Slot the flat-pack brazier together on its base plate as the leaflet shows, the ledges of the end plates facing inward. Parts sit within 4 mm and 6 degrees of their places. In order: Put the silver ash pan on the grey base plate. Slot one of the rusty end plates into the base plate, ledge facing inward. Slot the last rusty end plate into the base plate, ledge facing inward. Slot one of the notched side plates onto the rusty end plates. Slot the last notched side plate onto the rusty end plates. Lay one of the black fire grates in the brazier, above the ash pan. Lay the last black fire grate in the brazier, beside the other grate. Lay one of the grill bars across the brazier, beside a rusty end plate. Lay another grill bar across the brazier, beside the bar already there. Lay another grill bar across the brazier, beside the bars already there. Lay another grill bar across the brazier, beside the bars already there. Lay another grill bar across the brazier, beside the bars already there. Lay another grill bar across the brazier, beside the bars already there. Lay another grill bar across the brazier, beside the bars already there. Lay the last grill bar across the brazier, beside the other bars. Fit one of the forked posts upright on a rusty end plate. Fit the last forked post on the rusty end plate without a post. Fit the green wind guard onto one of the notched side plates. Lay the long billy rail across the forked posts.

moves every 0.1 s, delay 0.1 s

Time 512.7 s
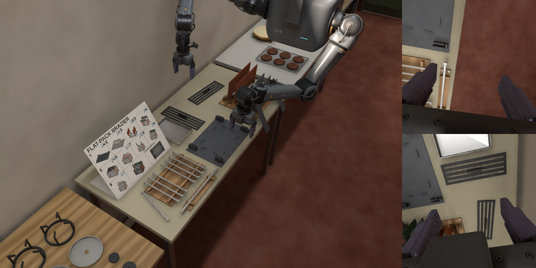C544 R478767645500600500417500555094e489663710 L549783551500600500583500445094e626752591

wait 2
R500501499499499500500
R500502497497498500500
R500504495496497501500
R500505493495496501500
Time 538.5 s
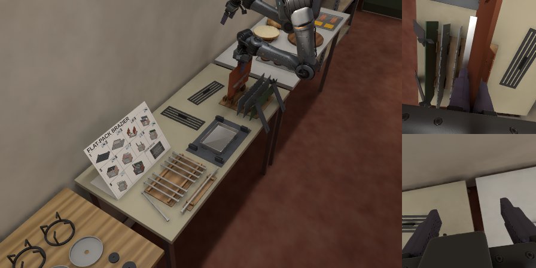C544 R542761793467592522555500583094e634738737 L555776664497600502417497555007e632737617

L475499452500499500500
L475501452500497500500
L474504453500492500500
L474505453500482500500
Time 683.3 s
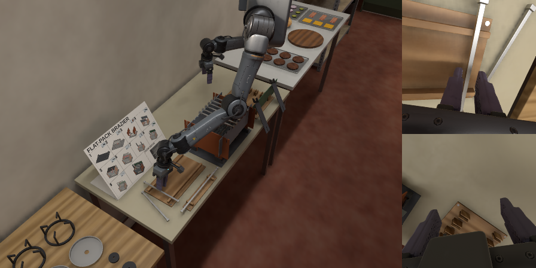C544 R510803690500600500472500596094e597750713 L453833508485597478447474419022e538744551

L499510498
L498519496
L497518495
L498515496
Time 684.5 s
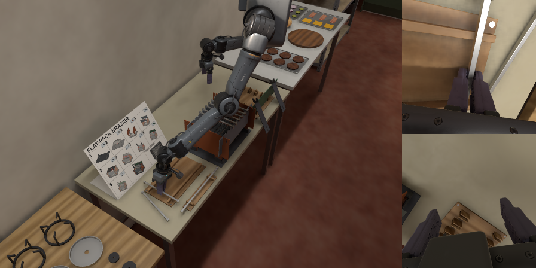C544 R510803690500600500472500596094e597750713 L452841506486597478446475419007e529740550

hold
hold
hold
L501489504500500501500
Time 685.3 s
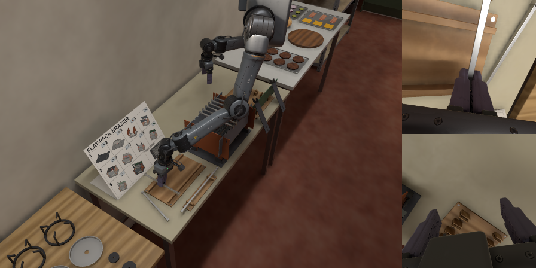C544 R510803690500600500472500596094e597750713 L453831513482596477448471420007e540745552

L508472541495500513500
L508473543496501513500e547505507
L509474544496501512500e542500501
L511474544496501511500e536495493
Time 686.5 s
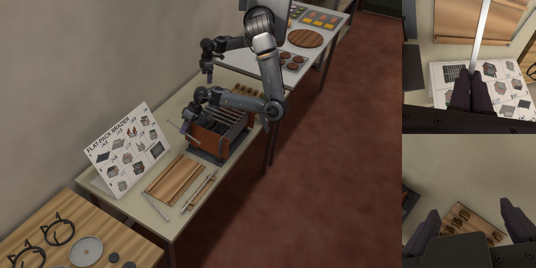C544 R510803690500600500472500596094e597750713 L480796566460588475455457422007e583741544

L543478525509501485500
L546481525510500483500
L547484523510500483500e519503527
L547496524509501484500
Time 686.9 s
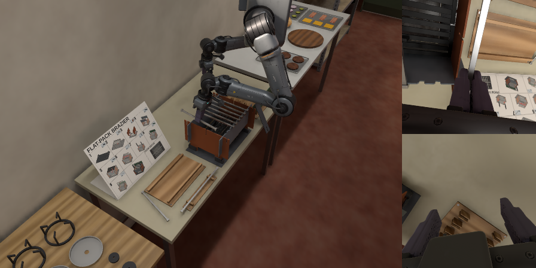C544 R510803690500600500472500596094e597750713 L500786577481598489447481417007e593742554

L544509522508501485500
L530519515506500490500
L514524507503500495500
L504517502501500498500
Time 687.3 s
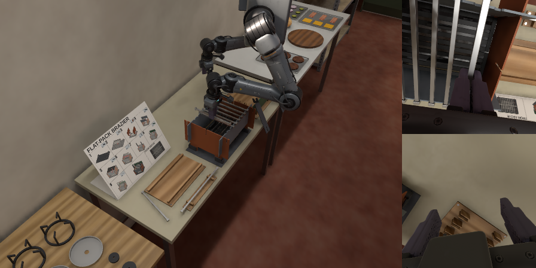C544 R510803690500600500472500596094e597750713 L516791585499600500445499417007e602742564

L501506500
hold
hold
L499503500
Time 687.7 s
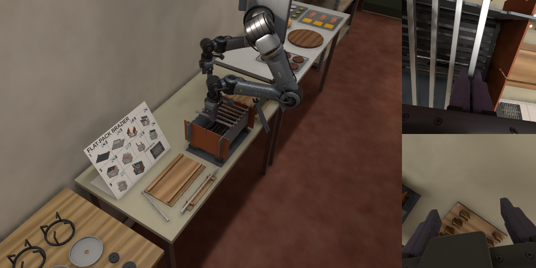C544 R510803690500600500472500596094e597750713 L517794585500600500445500417007e603742567

L499507500499500500500
L500509500
L500510500
L500511500
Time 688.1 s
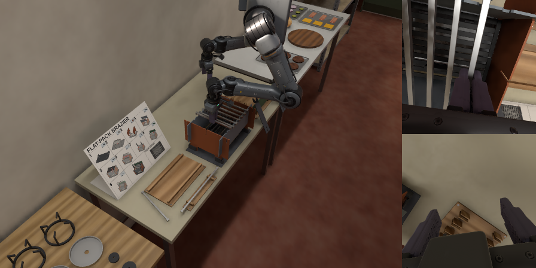C544 R510803690500600500472500596094e597750713 L516798585500600499445499417007e603742567

L500511500
L500506500
hold
hold
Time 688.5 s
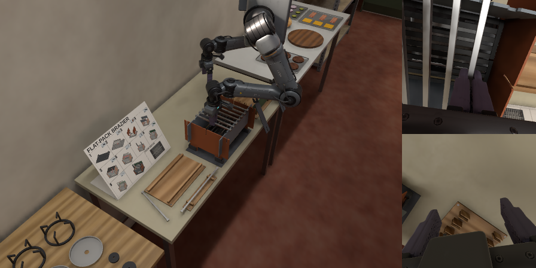C544 R510803690500600500472500596094e597750713 L516801586500600499445499417007e604742570

L500500500500500500515
hold
hold
hold
hold
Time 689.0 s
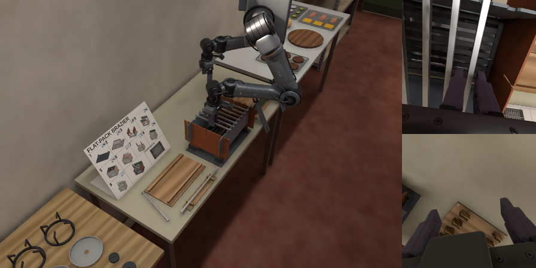C544 R510803690500600500472500596094e597750713 L516801586500600499445499417022e604742570

hold
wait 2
R493491498499500503500 L499487498
R484481495498500507500 L495475493
R475472492497500511500 L484475479499501502500
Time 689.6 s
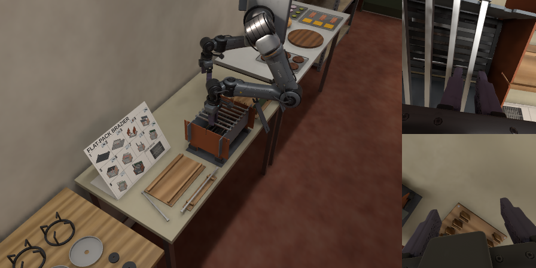C544 R508801689497600499472500596094e597750713 L516797585500600499445499417022e603742569

R471466492496500514500 L474480466497503505500
R469463491495500516500 L468486459496504507500
R469464491495500516500 L466492456495503507500
R472466492496500514500 L466496455495503507500
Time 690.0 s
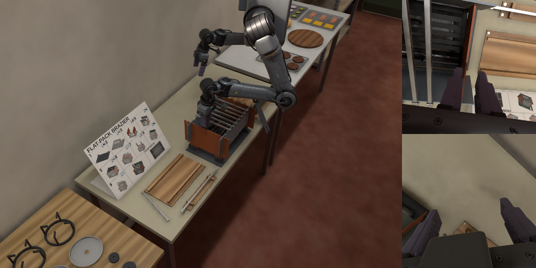C544 R495785685475597492472500596094e594751712 L504789569492600495441491419022e598746571

R477471493497500511500 L466498455495504508500
R487484496 L467500456495504507500
L467500455495504505500
R500500499 L467501454496504503500
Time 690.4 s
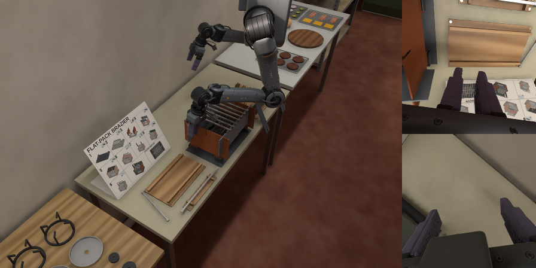C544 R487775683463592489472500596094e590752711 L489789550481598489438480424022e585751580

L467502456498503501500
R500500500500500501500 L467502457499503499500
L468502456500504498500
L470502456501504496500
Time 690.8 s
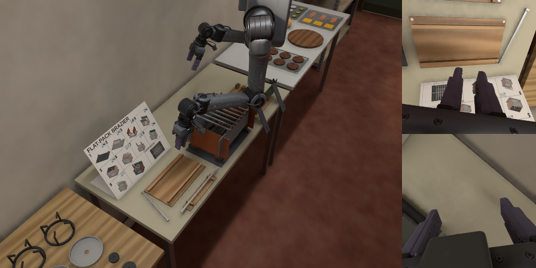C544 R487775683462592489472500596094e591752712 L475789530481597489434478428022e564755581

L470502457502504494500
L470502456503504493500
L470502457504503492500
L470502458504503492500
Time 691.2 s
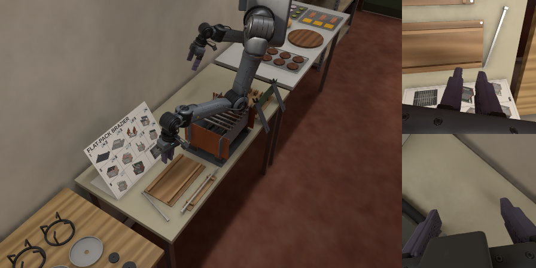C544 R487775683462592489472500596094e591752712 L461791511490599494428489431022e541751569

L470502458503504493500
L473502461502503495500
L476501467501502498500
L486501481
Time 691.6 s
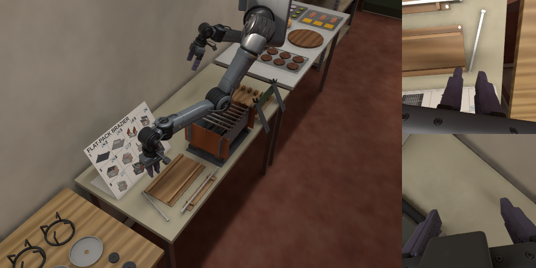C544 R487775683462592489472500596094e591752712 L449792493499600500425499434022e520737552

L496500494500500500500
hold
hold
L499501500
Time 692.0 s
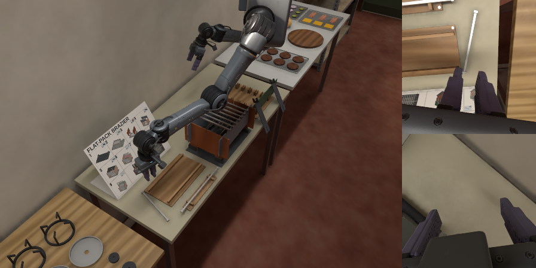C544 R487776683462592489472500596094e591752712 L446792490500600500424500435022e515731548

R500503500 L500504500
R500509500e500509496 L500509500e499508501
R500515500e500517495 L500515500e499517501
R500520500e500521498 L500520500e499521501
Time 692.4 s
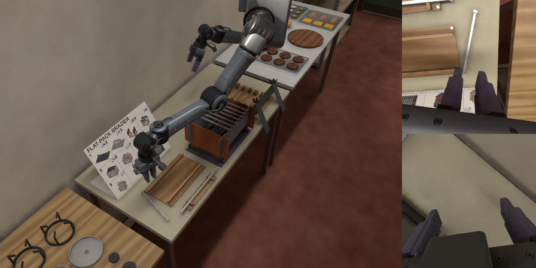C544 R487779683462592489472500596094e591753712 L446795490500600500424500435022e515732548

R500524500e501520501 L500524500e499520500
R500525500e501520501 L500525500e500520500
R500522500e500520500 L500522500e500520500
R500520500e500520500 L500519499e500520500
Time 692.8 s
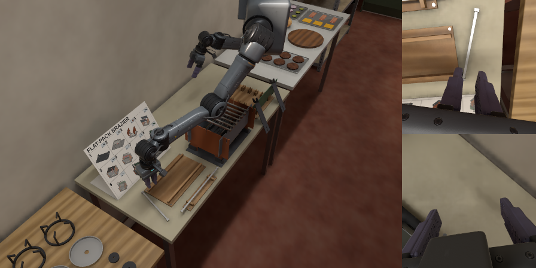C544 R487789683462592489472500596094e591763712 L446806490500600500424500435022e515741548

R500519500e500520500 L500519500e500520500
R500519500e500520500 L500520500e500520500
R500520500e500520500 L500520500e500520500
R500520500e500520500 L500520500e500520500
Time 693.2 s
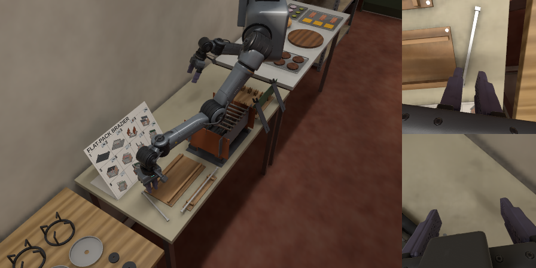C544 R487798683462592489472500596094e591772712 L446815490500600500424500435022e515750548

R500520500e500520500 L500519500e500520500
R500520500e500520500 L500520500e500520500
R500520500e500520500 L500520500e500520500
R500519500e500520500 L500519500e500520500
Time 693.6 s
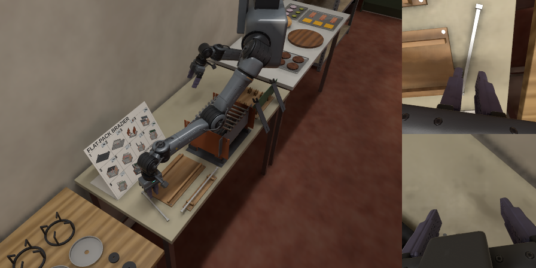C544 R487807683462592489472500596094e591781712 L446824490500600500424500435022e515759548

R500519500e500520500 L500519500e500520500
R500518500e499520499 L500518500e501521500
R500514500e498521498 L500514500e501521500
R500507500e498514498 L500508500e500514500
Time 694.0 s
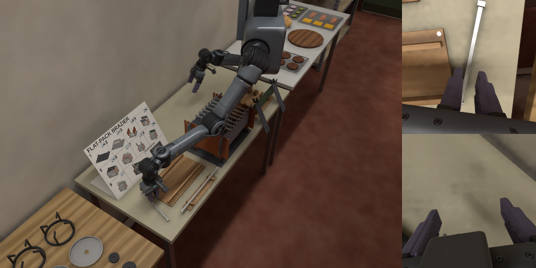C544 R487816683462592489472500596094e591790712 L446832490500600500424500435022e515768548

Re499504499
hold
hold
hold
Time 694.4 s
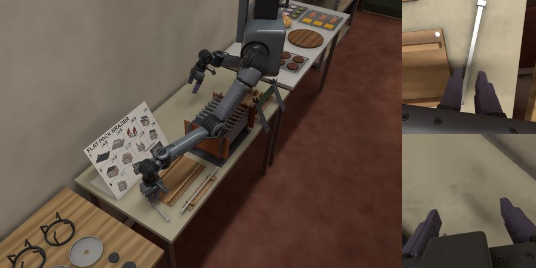C544 R486816683462592489472500596094e591793711 L446833490499600500424500435022e515772548

L500500500
L500506500
L500519500499500500500
L500528501
L500529501
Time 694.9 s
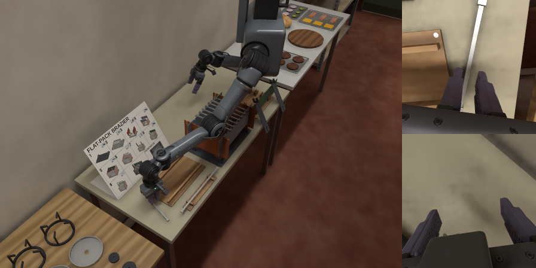C544 R487816683462592489472500596094e591793711 L446837490500600499424499435022e515771548

L499522500
hold
L500502500
hold
